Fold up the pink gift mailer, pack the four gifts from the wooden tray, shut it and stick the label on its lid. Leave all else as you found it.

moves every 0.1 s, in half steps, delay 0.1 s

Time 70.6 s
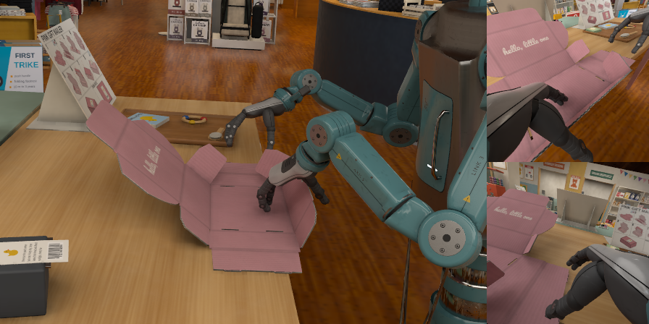C518 R512616655483584449402487511086t515497624i521597626m504598625e610604682 L535621575529586541595479477096t515512623i521395624m504393626e591606504

R510508522468504516500 Lm494487497
R510508522468506516500
R510508522469506514500
R510508522471504515500
R510508522470504516500
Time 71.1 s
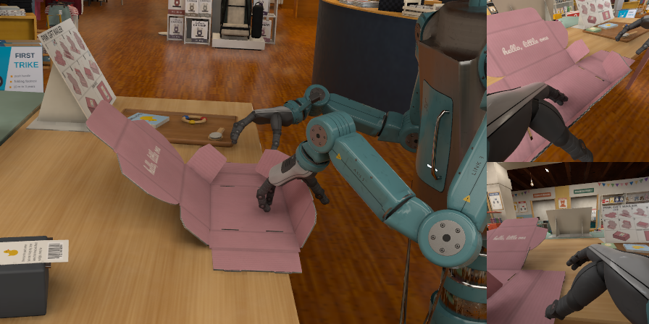C518 R515616661469563428405477521086t515497624i521597626m504598625e621606678 L535621575529586541595479476096t515512623i521395624m504393625e591606504

R510508522468506516500
R509510521469506514500
R509510519469504514500
R509508519468504516500
R509508519468504516500 Lm495488497
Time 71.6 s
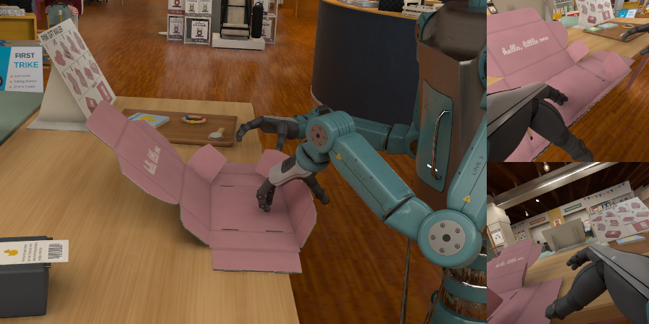C518 R518617666458534416410471533086t515497624i521597626m504598625e624609670 L535621575529586541595479476096t515512623i521395624m504393625e591606504

R510512517469506514500
R505524512474508511500e489508472
R501540504479512509500e492506477
R495554496484516506500e490508470
R489558488491516502500 Lm494488498
